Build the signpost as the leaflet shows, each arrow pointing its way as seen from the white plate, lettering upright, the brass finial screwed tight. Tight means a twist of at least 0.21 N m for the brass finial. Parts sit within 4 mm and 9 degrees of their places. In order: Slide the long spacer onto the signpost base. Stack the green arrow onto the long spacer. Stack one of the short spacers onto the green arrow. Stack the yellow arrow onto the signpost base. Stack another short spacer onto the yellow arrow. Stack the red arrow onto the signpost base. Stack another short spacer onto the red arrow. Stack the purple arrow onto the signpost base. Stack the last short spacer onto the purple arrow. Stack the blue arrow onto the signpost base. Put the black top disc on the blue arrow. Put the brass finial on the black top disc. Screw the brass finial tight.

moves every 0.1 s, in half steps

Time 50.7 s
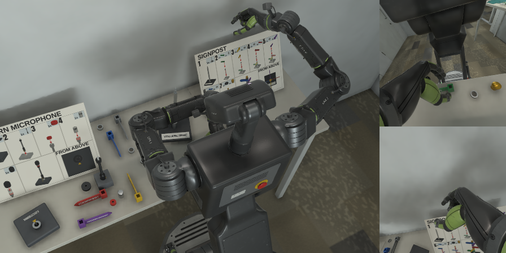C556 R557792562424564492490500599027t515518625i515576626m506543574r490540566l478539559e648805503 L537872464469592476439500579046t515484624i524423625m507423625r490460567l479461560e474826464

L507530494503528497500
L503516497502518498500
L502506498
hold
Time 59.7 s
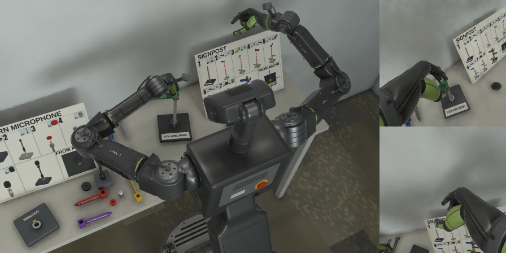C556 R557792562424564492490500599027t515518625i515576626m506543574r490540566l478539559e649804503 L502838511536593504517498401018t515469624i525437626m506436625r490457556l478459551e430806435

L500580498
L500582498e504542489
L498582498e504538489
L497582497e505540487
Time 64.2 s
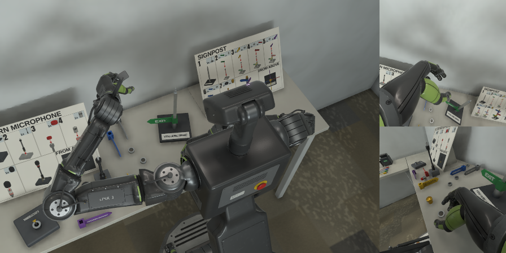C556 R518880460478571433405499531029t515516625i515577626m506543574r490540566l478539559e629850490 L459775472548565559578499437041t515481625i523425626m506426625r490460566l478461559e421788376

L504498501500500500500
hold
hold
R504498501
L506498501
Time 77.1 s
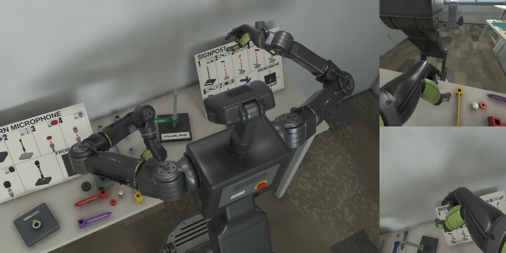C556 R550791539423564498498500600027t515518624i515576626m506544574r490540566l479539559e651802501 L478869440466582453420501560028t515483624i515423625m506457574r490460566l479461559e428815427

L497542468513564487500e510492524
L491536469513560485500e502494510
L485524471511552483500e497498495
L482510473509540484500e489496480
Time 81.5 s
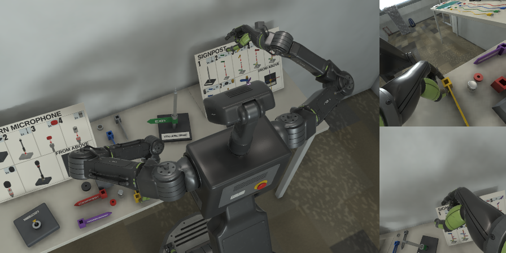C556 R549790539423564498497500600027t515518624i515576626m506544574r490540566l479539559e651802501 L470892427465593488470501595008t515469624i516435625m506457569r490460561l479461555e427817421

Li502519494m500500497r500500497l500500498
L502496500
L505480503500498500500m500500497r500499497l500499498
L512466509498492502500
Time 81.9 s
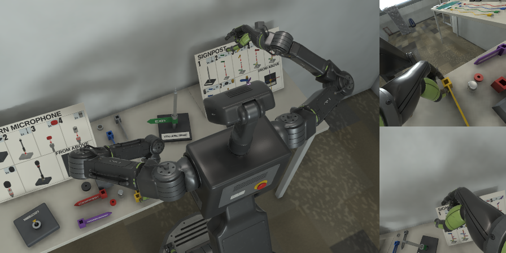C556 R549790539423564498497500600027t515518624i515576626m506544574r490540566l479539559e651802501 L470890427465593487469501595008t515469624i516435625m507456566r491460558l479461553e427817422

L533464527497474505500
L552468546497456507500m500499498r499499499l500499499
L558476554497444505500e517500537
L556480555497436505500e512498526
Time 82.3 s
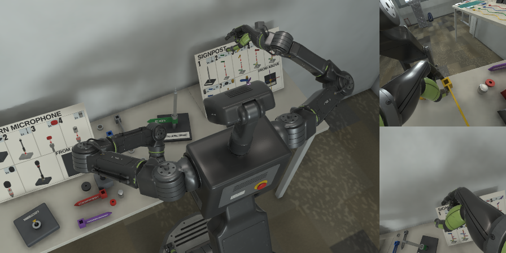C556 R549790539423564498497500600027t515518624i515576626m506544574r490540566l479539559e651802501 L480883436466591475442502582008t515469624i516435625m507456563r490458557l478459552e429817429

L547478553498432502500m500499499r500498499l500499499e504498507
L540472548498430500500e494496491
L532466548500428498500e487492480
L525460548502430500500e484486473
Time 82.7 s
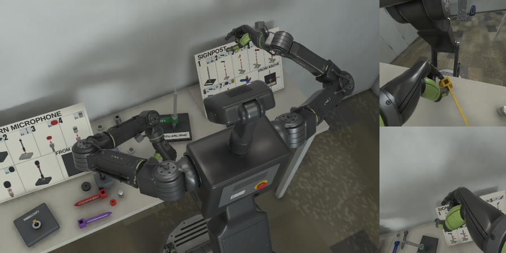C556 R550790539423564498497500600027t515518624i515576626m506544574r490540566l479539559e651802501 L490877447483589459409502541009t515469624i516435625m507455562r490457556l478458551e429815428

L521454548502430500500e480482468
L517448547502432500500e479480464
L511442549504432499500e479472462
L510436551504432499500
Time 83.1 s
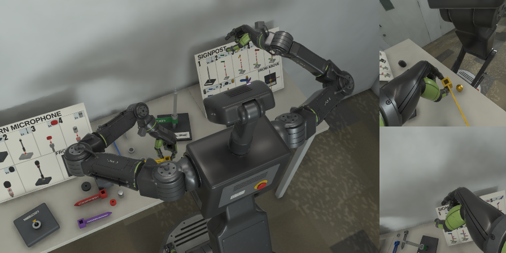C556 R549790539423564498497500600027t515518624i515576626m506544574r490540566l479539559e651802501 L495866459505590457401501490009t515469624i516435625m507455562r490457556l478458551e425810421

L506434552504434499500
L502430553502434500500
L498428556502438502500
L497426558502440502500
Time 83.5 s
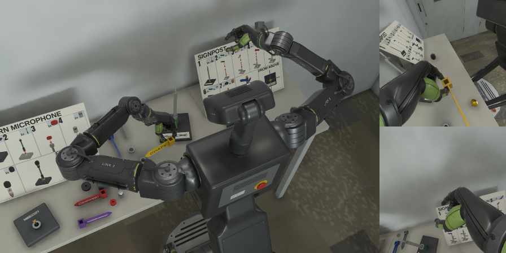C556 R549790539423564498497500600027t515518624i515576626m506544574r490540566l479539559e651802501 L496851472524591466418500443009t515469624i516435625m507455562r490457556l478458551e422803415

L495424561502440502500e494458493
L493426561502442502500e498454502
L490428564502444500500e500454510
L489430566500446500500e504452516
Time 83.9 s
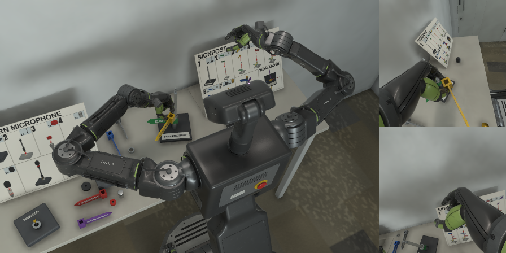C556 R549790539423564498497500600027t515518624i515576626m506544574r490540566l479539559e651801501 L495835487535592481450501413009t515469624i516435625m507455562r490457556l478458551e421794415

L484434571500446502500
L482438572500448502500
L482450566502454500500
L482464555502460500500
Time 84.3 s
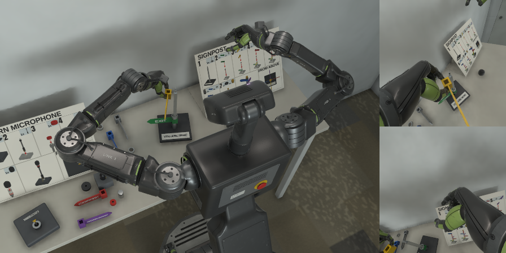C556 R549790539423564498497500600027t515518624i515576626m506544574r490540566l479539559e651802501 L492822504539592495487501401009t515469624i516435625m507455562r490457556l478458551e423784421

L486476538500472500500
L489484525500482500500
L494492510500490500500
hold
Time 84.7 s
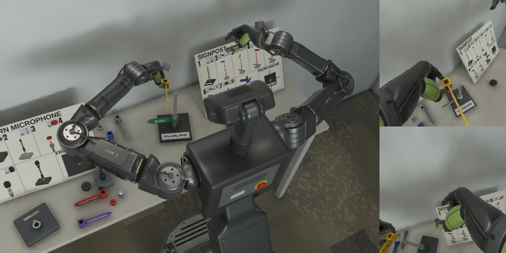C556 R549790539423564498497500600027t515518624i515576626m506544574r490540566l479539559e651802501 L489819511539592501503500400009t515469624i516435625m507455562r490457556l478458551e425782424

hold
hold
hold
L514500497502500500500
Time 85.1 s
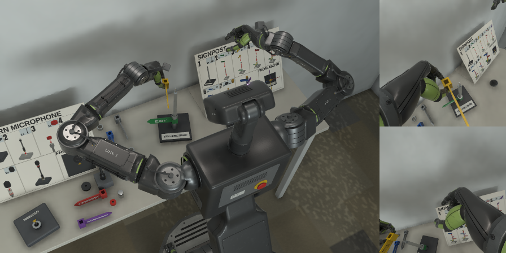C556 R549790539423564498497500600027t515518624i515576626m506544574r490540566l479539559e651802501 L489819511539592502503501400009t515469624i516435625m507455562r490457556l478458551e425782424

L528502498
L538504497
L540506497502500498500
L530510497e507494515
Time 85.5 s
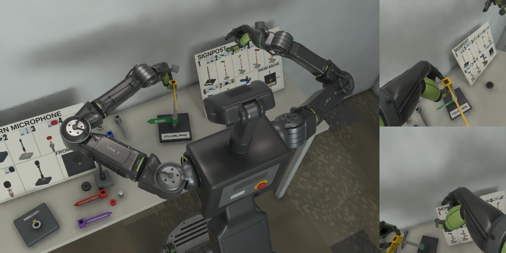C556 R550790539423564498497500600027t515518624i515576626m506544574r490540566l479539559e651802501 L498821511540592503503502400009t515469624i516435625m507455562r490457556l478458551e426782428

L518514498500498498500e504496509
L507518496
L501524496
L500526498
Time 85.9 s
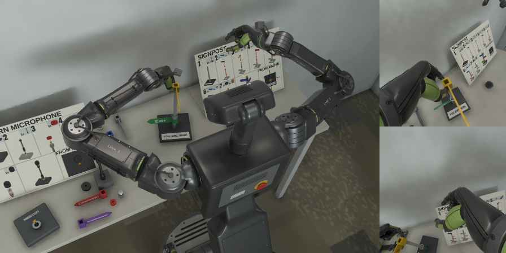C556 R549790539423564498497500600027t515518624i515576626m506544574r490540566l479539559e651802501 L499826511540591502504501400009t515469624i516435625m507455562r490457556l478458551e427782429

L500526498
L499520496
L499514496
L499508496
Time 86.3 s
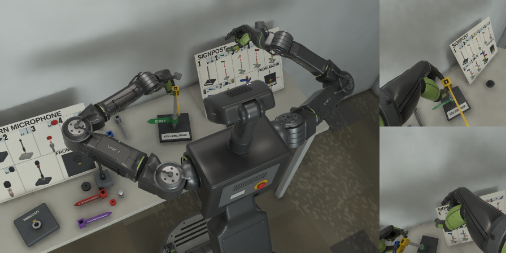C556 R549790539423564498497500600027t515518624i515576626m506544574r490540566l479539559e651802501 L499830511540591502504501400009t515468624i515435625m507455562r490457556l478458551e427785430

hold
hold
hold
L500518498t503482495i503520493
L500540498
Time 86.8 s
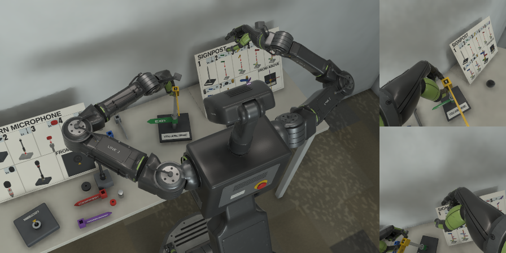C556 R550790539423564498497500600027t515518624i515576626m506544574r490540566l479539559e651802501 L499832511540591502504501400009t515469624i515435625m507455562r490457556l478458551e427786430

L499560496
L499572496
L500580498e500540502
L500580498e503542505
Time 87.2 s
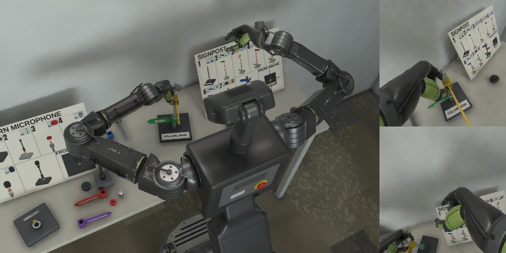C556 R549790539423564498497500600027t515518624i515576626m506544574r490540566l479539559e651802501 L499848511540591502503501400009t516469624i515435625m507455562r490457556l478458551e427794431

L499576496e502546502
L499572496e505542503
L500558498
L500542498
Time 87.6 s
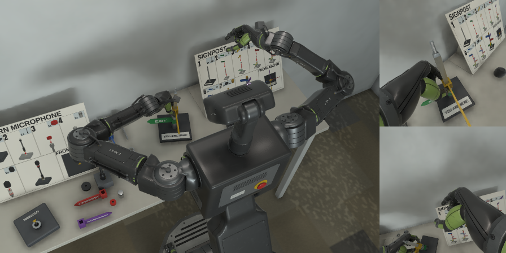C556 R549790539423564498497500600027t515518624i515576626m506544574r490540566l479539559e651802501 L499863510540591502503501400009t516469624i515435625m507455562r490457556l478458551e428803431

L499526496
L499516496
L500508498
hold
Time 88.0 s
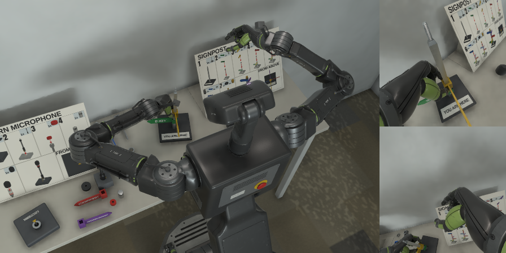C556 R549790539423564498497500600027t515518624i515576626m506544574r490540566l479539559e651802501 L499868510541591503503501400009t516469624i515435625m507455562r490457556l478458551e428806431

hold
hold
Rt500498500i500502500 Lt500491497i501510497
Lt499500500i500500501
Lt500502500i500498500
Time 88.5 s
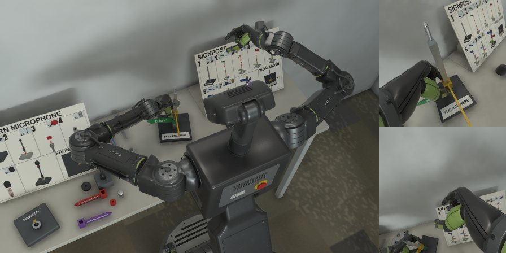C556 R549790539423564498497500600029t515517624i515578626m506544574r490540566l479539559e651802501 L499868510540591503503501400011t516470624i515434626m507455562r490457556l478458551e428806431

Lt500504500i500496500
Lt500511500i500491500m500501503r500501502l500501501
Lt500512500i500490500m500501506r500504504l501503503
L500496498t499507500i500496500r500501505l501502505
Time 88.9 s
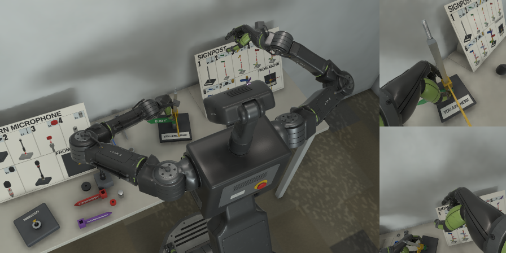C556 R549790539423564498497500600030t515516624i515578626m506544574r490540566l479539559e651802501 L499868510540591502503501400026t516481625i515425626m507456567r490459559l478460553e428806431

Lm500500506r500501503
Lm500500506r500499504l500500502
Lm500501505l500500503
Lr500499503
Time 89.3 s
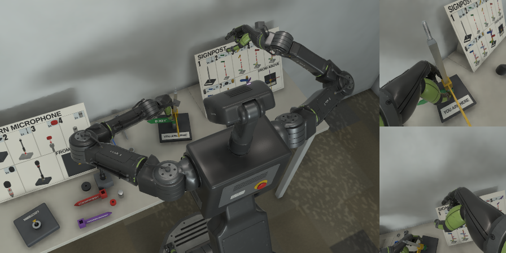C556 R549790539423564498497500600030t515516624i515578626m506544574r490540566l479539559e651802501 L499868510540591502503501400025t515481625i515426626m507456573r490459563l478461557e428806431

Lr500500502l500500503
L495494497
L489488496r500501501
L479478497r500501501l501500501
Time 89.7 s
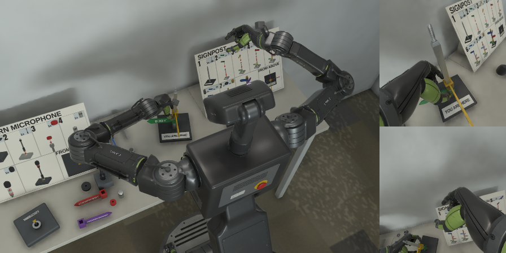C556 R550790539423564498497500600030t515516624i515578626m506544574r490540566l479539559e651802501 L498866510540591502503501400025t515481625i515426626m507457574r490459565l478461559e428805431

L468466495
R490500494500498500500 L460456495
R475506487500496502500 L456450496r500500501
R451514474500490502500 L453442490501498496500e484460465
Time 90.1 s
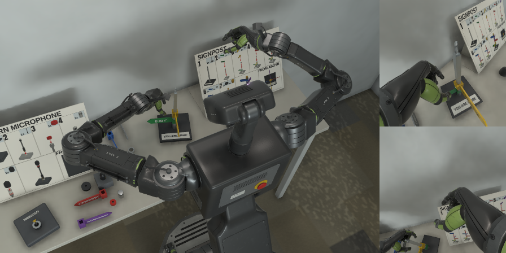C556 R546792537423563496495500600030t515516624i515578626m506544574r490540566l479539559e649803502 L489857510541591503504501400025t515481625i515426626m507457574r490460566l479461560e425799426

R427524457500482502500 L448432481500490490500e480462449
R410530441500476502500 L445422465500484484500
R400534431500474500500 L441410448503478479500
R397536427501472496500 L440406436503474477500
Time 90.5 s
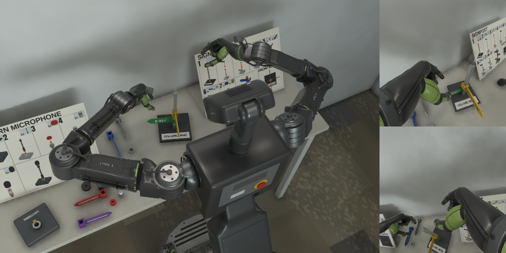C556 R525799524425563482477500597030t515516624i515578626m506544574r490540566l479539559e636809511 L477838502552585511519501402025t515481625i515426626m507457574r490459566l479461560e420792409

R399538425503470495500 L442404433503472477500
R401544428503470493500 L444406435505472478500
R404548430504470491500 L444406435506472480500
R406552431506470490500 L444404437506470482500
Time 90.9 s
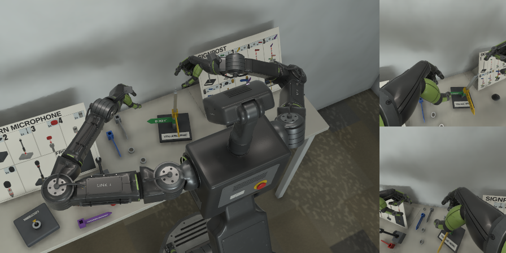C556 R503810507435569467454500589030t515516624i515578626m506544574r490540566l479539559e614816518 L464817488560575527540501409025t515481625i515426626m507457574r490459566l479461560e420790383

R409558435506470488500 L447402438507468484500
R413568436507470486500 L447402438505468487500
R418576437511470487500 L445400439506468488500
R425584443513474487500 L445402441506470488500
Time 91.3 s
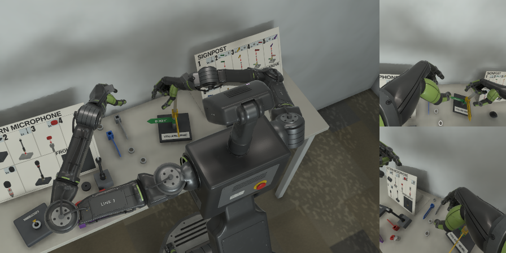C556 R484826492452578459435500576030t515516624i515578626m506544574r490540566l479539559e593820519 L451795476558567546562500422025t515481625i515426626m507457574r490459566l479461560e425791365

R431596450513476485500 L447404440504472491500
R439606459515478486500 L452414441503476495500
R448612469516480488500 L459428448502480498500
R454616478516484488500 L468446460500484500500
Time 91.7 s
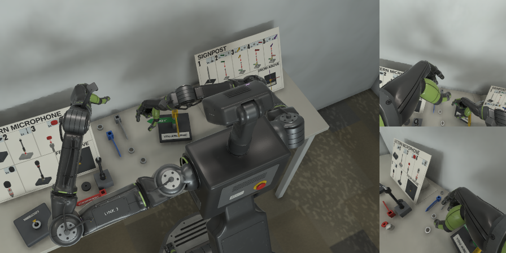C556 R470851484468587462423500564030t515516624i515578626m506544574r490540566l479539559e578826514 L440778464551564557575499434025t515481625i515426626m507457574r490459566l479461560e428793359

R460618489514486489500 L480466474498488500500
R468614495512488491500 L490480484
R476596503511490493500 L498490492
R485574506509494494500 L503496497500500502500
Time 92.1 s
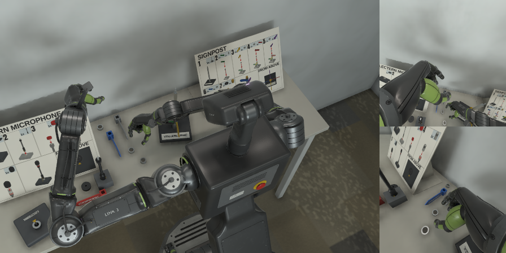C556 R463874483478592468417500556030t515516624i515578626m506544574r490540566l479539559e570832508 L437775461549565558577499437025t515481625i515426626m507457574r490459566l479461560e428792358

R491550506505496497500
R497528503504498499500
R500510502
hold
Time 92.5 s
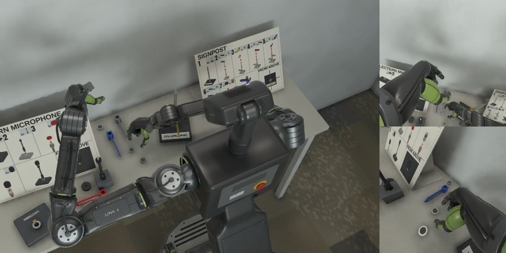C556 R462880483480593469416500555030t515516624i515578626m506544574r490540566l479539559e568834507 L437775461548565559578499437025t515481625i515426626m507457574r490459566l479461560e428793358

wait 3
R504498499
R506498501 L506496501
hold
hold
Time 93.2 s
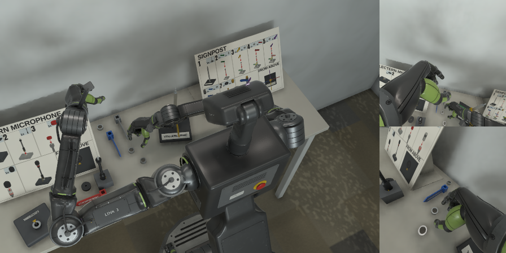C556 R462880484480593469416500555030t515516624i515578626m506544574r490540566l479539559e569834507 L437775461548565559578499437025t515481625i515426626m507457574r490459566l479461560e428792359

hold
R494508499t500502500i500498500
R483520498t500507499i500493499m500500499r500501499l500500499
R478532495t500502500i500498500m501500500r500501500l500500501
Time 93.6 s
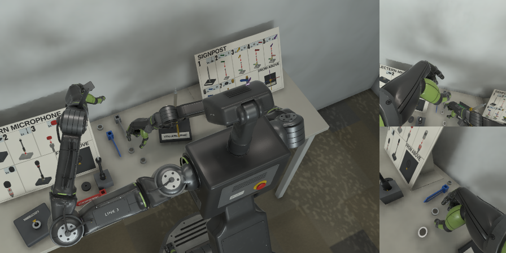C556 R460882483480593469416500555026t515518624i515575625m506544574r490540566l479539559e567835505 L437775461548565559578499437025t515481625i515426626m507457574r490459566l479461560e428792359

R480538494t500506499i500494499m500500499r500500499l500500499
R488538494t500501500i500498500m500500501r500500501l500500501
R495534497t500505499i500494499m500500499r500500499l501500499
R500526498t500498501i500502501m500500501r500500501l501500501
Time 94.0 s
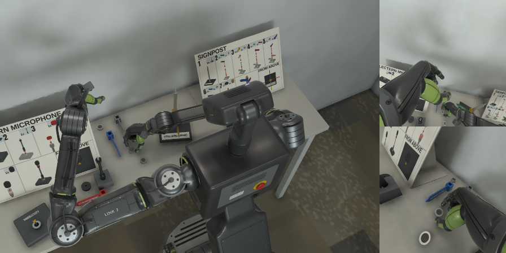C556 R456891483480593469416500555020t515523624i516571625m506544574r490540565l479539559e563838501 L437775461548565559578499437025t515481625i515426626m507457574r490459566l479461560e428792359

R502518498
R502510498l500500501
hold
Ri499501499
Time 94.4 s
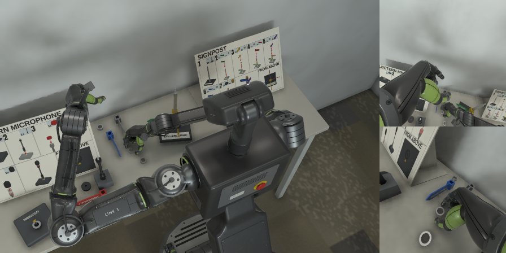C556 R456893482480593469416500555022t516521624i516573626m506544574r490540566l479539560e563839500 L437775461548565559577499437025t515481625i515426626m507457574r490459566l479461560e428792359

Rt499499500
hold
hold
R503500497t499499500
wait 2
R504498499
Rt499498500
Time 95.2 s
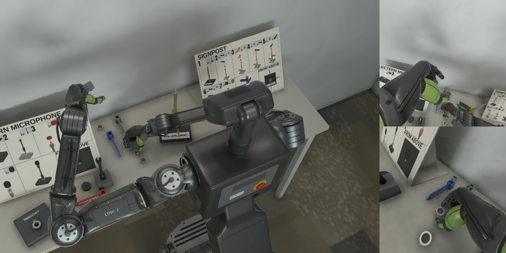C556 R456893482480593469416500555024t515520624i515574625m506544574r490540566l479539560e563839500 L437775461548565559578499437025t515481625i515426626m507457574r490459566l479461560e428792359

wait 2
Rt500504500i500496500
hold
Rt500505500
Rt500504500i500496500
Rt500504500
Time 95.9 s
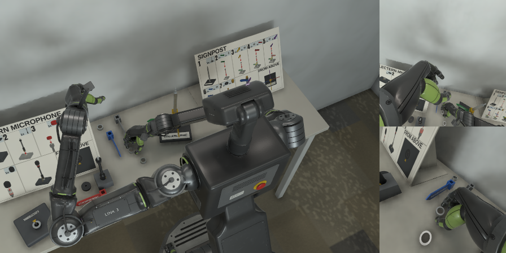C556 R456893482480593469416500555018t516524624i515570625m506544574r490540566l479539560e563839501 L437775461548565559578499437025t515481625i515426626m507457574r490459566l479461560e428792359

Rt499504500i500497500
Rt499504500i500496500
Rt499504500
Rt499505500i500496500
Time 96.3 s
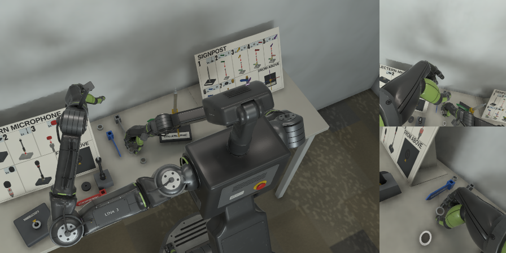C556 R456893482480593469416500555012t516528625i515566625m506544574r490540566l479539560e563839501 L437775461548565559578499437025t515481625i515426626m507457574r490459566l479461560e428792359

Rt499503499i500499499
R502500500t500507498i501494498m500500498r500500498l500500498
Rt500510497i501491497m500500497r500500497l501500497
Rt500508498i501493499m500500497
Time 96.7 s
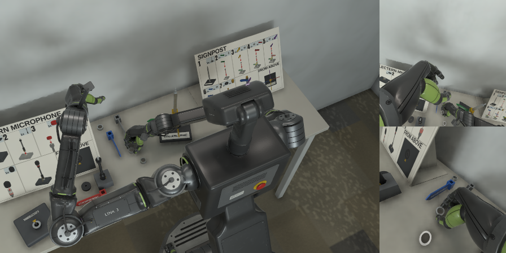C556 R456893482480593469416500555010t516529624i515565625m506544572r490540564l479539558e563839501 L437775461548565559578499437025t515481625i515426626m507457574r490459566l479461560e428792359

Rt500508498i501492499m500500497r500500497l501501497
Ri501492498m500500497r500500497
Rt500510498i501490498m500500497l500500498
Rt500508498i501492498m500500497r500500497l500500498
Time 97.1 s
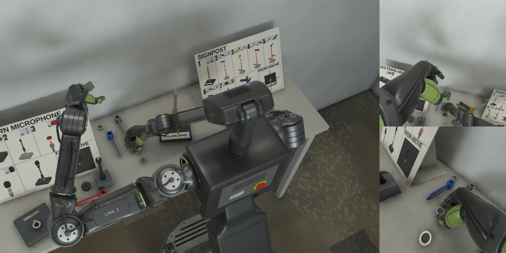C556 R456893482480593469416500555010t516529624i515565625m507544569r491540561l479539555e563839501 L437775461548565559578499437025t515481625i515426626m507457574r490459566l479461560e428792359

R502490500i501493498m500500497l500500498
R504476499t500509498i501492498m500500497r499500497l500501498
R507448503t500506499i501495499m500500497r499501498
R512422506t500504499i501496499m500500499r499502499
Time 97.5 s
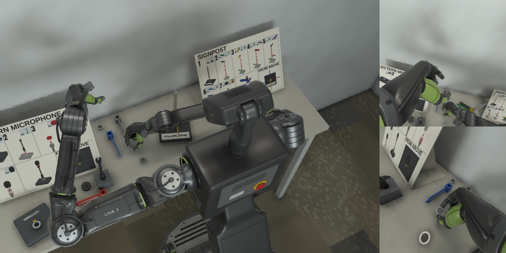C556 R457886483480593470416500555011t515529624i515565625m507544565r490541558l479540553e564836503 L437775461548565559578499437025t515481625i515426626m507457574r490459566l479461560e428792359

R517402512500502500500i501495499m500500501r500502501l500500501
R527386518r500501501e516454535
R534382525500502500500t501506499
R540384530t501507498i501493498
